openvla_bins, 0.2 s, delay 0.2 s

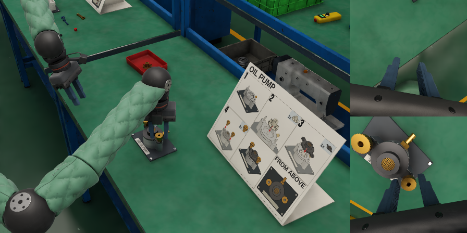R -52 58 1339, 1 78 63, 100 2 -4, 34. L -327 -62 1396, 33 79 51, -31 61 -73, 32. Camera 966, -1 -78 -63

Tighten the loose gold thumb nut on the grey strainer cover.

127 128 128 127 61 73 79 128 128 128 128 128 128 73
